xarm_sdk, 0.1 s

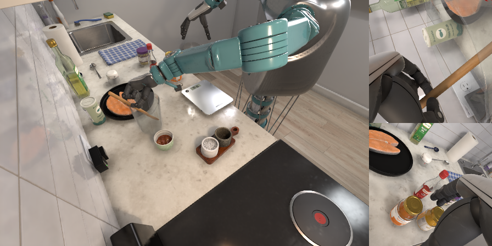R 403 76 238, 0 0 -100, 100 0 0, 96, tips 15 -12 123, 21 106 124, 4 106 125. L 575 498 173, 29 83 -48, -94 33 0, 0, tips 18 -36 105, 19 -56 107, 6 -45 63. Camera 285 876 579, 16 -63 -76, -98 -19 -5
right.set_servo_cartesian([402.5, 75.8, 238.0, -180.0, 0.0, 90.0])
right.set_gripper_position(850)
right.move_thumb(15.0, -12.0, 123.1)
right.move_index(21.2, 105.6, 124.3)
right.move_middle(4.0, 106.3, 125.3)
left.set_servo_cartesian([575.5, 498.4, 173.4, -180.0, 61.3, -109.3])
left.set_gripper_position(0)
left.move_thumb(17.7, -36.4, 105.5)
left.move_index(19.3, -56.4, 106.6)
left.move_middle(6.4, -44.7, 62.6)

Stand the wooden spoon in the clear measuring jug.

right.set_servo_cartesian([402.7, 75.7, 238.0, -180.0, 0.0, 90.0])
left.set_servo_cartesian([575.4, 498.4, 173.5, -180.0, 61.4, -109.2])
left.set_gripper_position(100)
left.move_thumb(17.7, -21.8, 121.3)
left.move_index(17.8, -76.4, 124.4)
left.move_middle(4.9, -54.5, 100.9)
